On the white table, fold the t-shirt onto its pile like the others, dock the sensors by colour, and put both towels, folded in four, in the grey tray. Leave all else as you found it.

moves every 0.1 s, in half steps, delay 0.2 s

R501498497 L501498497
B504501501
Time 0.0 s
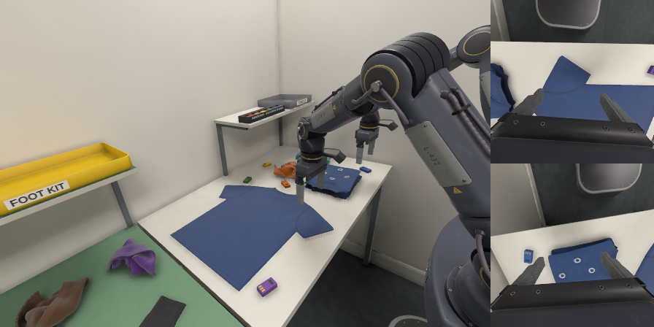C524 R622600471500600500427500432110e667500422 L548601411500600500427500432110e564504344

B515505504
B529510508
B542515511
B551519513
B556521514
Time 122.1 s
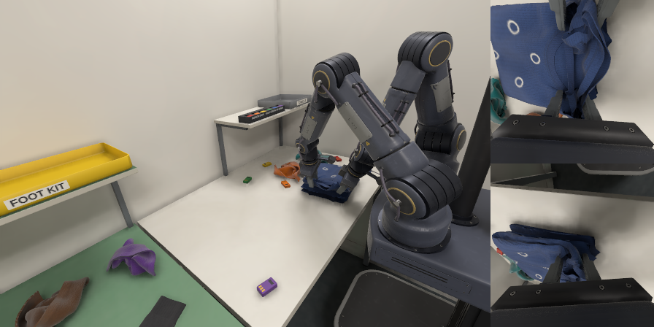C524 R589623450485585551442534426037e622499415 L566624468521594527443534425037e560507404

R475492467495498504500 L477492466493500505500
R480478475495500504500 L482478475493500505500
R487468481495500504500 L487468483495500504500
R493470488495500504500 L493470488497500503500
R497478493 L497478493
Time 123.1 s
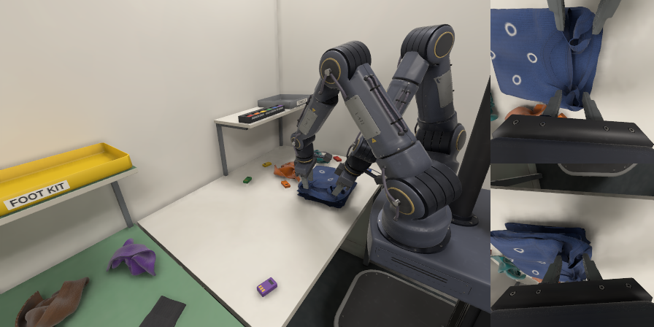C524 R582617440481587545441526424040e627495420 L559618458516596521442527423040e563502397

hold
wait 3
R502490499496500501500 L502490499497500503500
R501480497493500503497 L501480497493500505497
R501468497489502506500 L501468497490500508500
R503462497486502507496 L499462498487500511500
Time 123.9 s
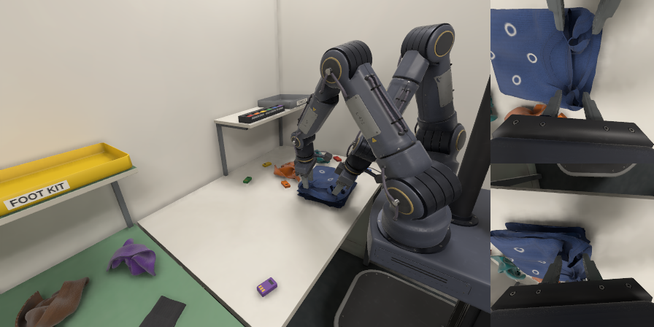C524 R582615440480588543441524423040e629494423 L559616458515597519441524423040e565501397

R504468500484500508500 L503468501485500512500
R506478504482500509500 L504478505485500512500
R513490512482500509500 L509488514485500512500
R520492520482500509500 L512490521485500512500
R521496522488500507500 L514496520488500509500
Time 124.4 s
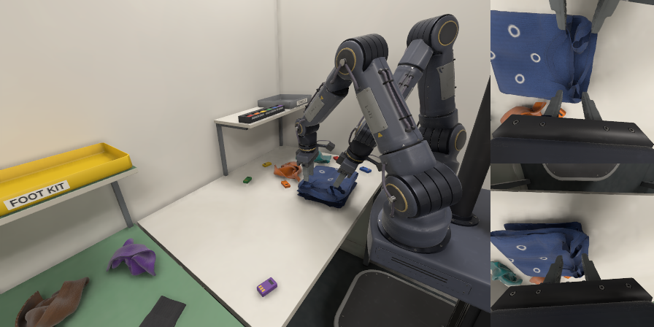C524 R583609441474592530439508421036e639489434 L559610459505600507440509421037e575498400

R514498516491500505500 L512498515492500507500
R507498508 L507498506
hold
hold
hold
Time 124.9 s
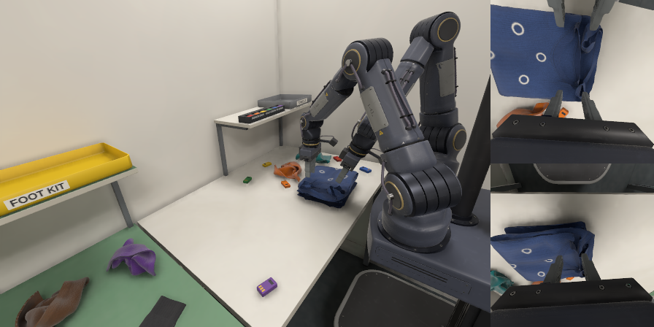C524 R586608445470593523439500421036e645488440 L561609463500600501439500420037e579500405

hold
R503502503501500502500 L504500505
R506504511501500502497 L508504510500500500497
R511506519503500501500 L514508516
R514510527503500503500 L519510523
R514514527504500505500 L520514525
